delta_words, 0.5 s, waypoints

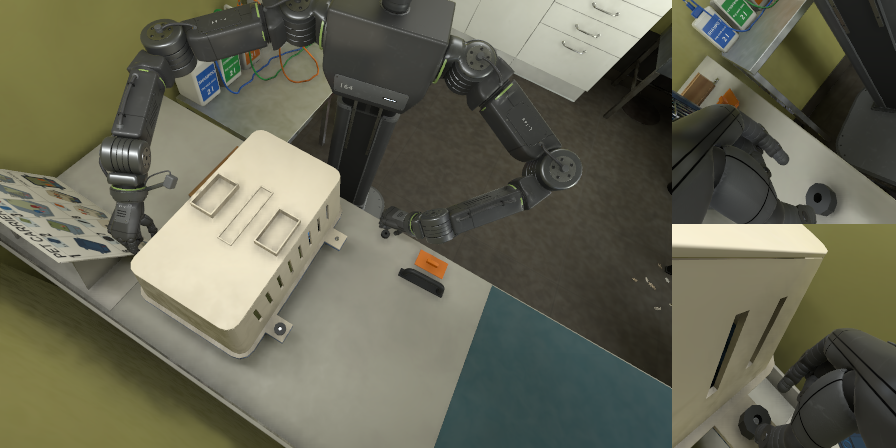R -330 719 285, 11 99 -11, -25 -8 -97, 19, tips 12 17 104, 12 61 105, 6 37 62, -8 34 55, -18 33 50. L 266 842 426, -2 100 1, 70 2 -71, 25, tips 12 -13 105, 13 -65 105, 5 -37 63, -8 -34 55, -18 -32 50. Base. Camera 903, 11 89 45, 99 -12 0

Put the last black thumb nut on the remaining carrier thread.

R up 1 away 1 open 1t500500500i500500500m500500500r500500500l500500500 L right 1 down 44 near 2 tipaway 0 close 1t500501500m500500499r500500500l500500499
